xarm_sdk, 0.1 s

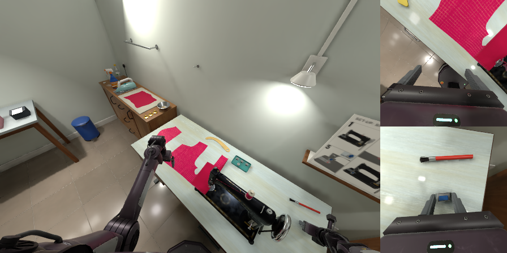R 339 -613 788, 46 -17 -87, -34 -94 0, 40. L 524 211 965, 0 0 -100, 0 -100 0, 110. Base. Camera 137 6 1661, 73 8 -68, 11 -99 0
right.set_servo_cartesian([339.1, -613.0, 788.4, 179.9, -29.2, -20.0])
right.set_gripper_position(307)
left.set_servo_cartesian([523.6, 211.3, 965.1, -179.9, 0.1, 0.0])
left.set_gripper_position(850)
base.move(0.0, 0.0, 0.0)

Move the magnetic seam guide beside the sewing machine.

right.set_servo_cartesian([339.2, -613.4, 789.2, 179.9, -29.2, -20.0])
right.set_gripper_position(0)
left.set_servo_cartesian([523.4, 211.3, 965.0, -179.9, 0.1, 0.0])
base.move(-0.1, -0.1, 0.0)
